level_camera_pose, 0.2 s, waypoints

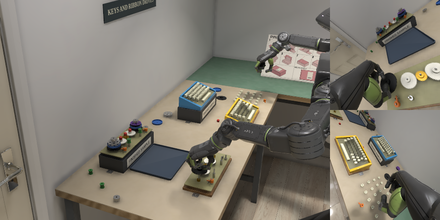R 565 692 2044, -1 100 0, -99 -1 -12, 10, tips 17 29 106, 17 65 108, 6 43 74, -10 40 66, -21 39 59. L 130 788 1195, -2 100 1, 98 2 -21, 6, tips 18 -32 107, 18 -60 108, 7 -45 62, -10 -43 56, -22 -41 51. Base. Camera 1687, 0 41 91, 100 0 0
R641673761499600500401499488010t500500500i500500500m500500500r500500500l500500500 L532697549498600501598502479006t500500500i500500500m500500500r500500500l500500500 B500500500

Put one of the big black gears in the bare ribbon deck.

Rl501500500 L533698549498600501598502479000t500497498i501506497m500500501r500501500
